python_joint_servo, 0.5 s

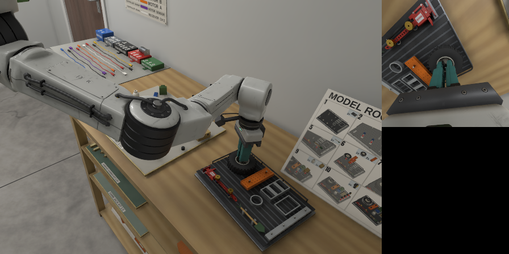R joints 71 75 -97 86 75 -83 49, 822 -321 72, -1 0 -100, 52 85 0, 11. Torso joints 470. Base. Camera 270 -661 649, 55 58 -60, 74 -67 3
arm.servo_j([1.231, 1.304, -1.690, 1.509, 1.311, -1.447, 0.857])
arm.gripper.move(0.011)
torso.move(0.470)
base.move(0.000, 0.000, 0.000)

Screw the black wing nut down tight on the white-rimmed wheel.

arm.servo_j([1.232, 1.217, -1.589, 1.505, 1.215, -1.537, 1.993])
arm.gripper.move(0.006)
